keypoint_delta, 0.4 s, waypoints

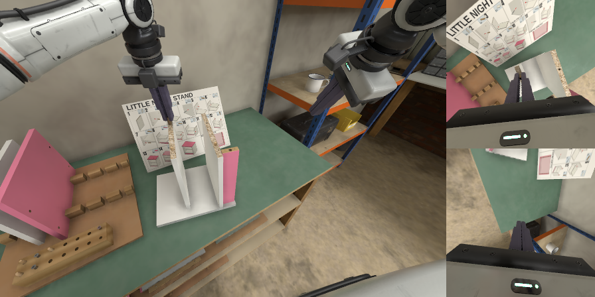R 249 223 387, 2 87 49, -19 -47 86, 0. L -168 269 431, -1 98 17, 100 1 2, 6. Base. Head -15 43. Camera 585, 0 69 73, 100 0 0

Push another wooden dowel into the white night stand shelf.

R500500500501502496499498505 L500517500495500500507500500 B500500500
